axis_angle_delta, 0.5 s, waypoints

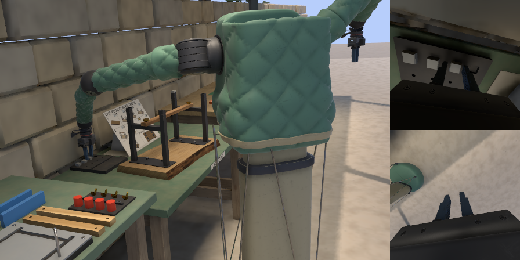R 506 -769 1222, 0 0 -100, 55 -84 0, 22. L 852 716 758, 0 0 -100, 81 -59 -1, 36. Base. Camera -1429 601 1491, 94 -22 -27, -24 -97 -6

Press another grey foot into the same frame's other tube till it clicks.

right position: 0.0 0.0 0.0; rotation: 0.26 -0.95 -0.14 0.1
left position: 0.0 0.0 -0.3; rotation: 0.08 -0.11 -0.99 0.5; gripper: 0.0
base: 0.0 0.0 0.0
